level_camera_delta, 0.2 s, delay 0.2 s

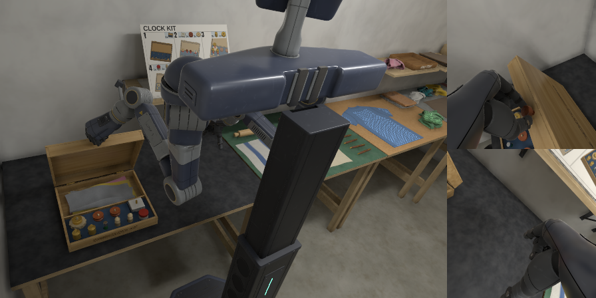R 66 736 1059, 0 100 -1, -63 1 78, 71, tips 15 -12 123, 15 104 124, 6 44 74, -10 40 66, -21 39 60. L -330 661 865, -18 94 29, 86 0 51, 5, tips 15 -32 124, 16 -60 125, 7 -45 62, -10 -43 56, -22 -42 51. Base. Camera 996, 9 59 80, 99 -15 0

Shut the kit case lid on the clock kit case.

R500500500500500500499t500500500i500501500m500500500r500500500l500500500 L503503494500500500495t502480493i503518493m500500500r500500500l501501500
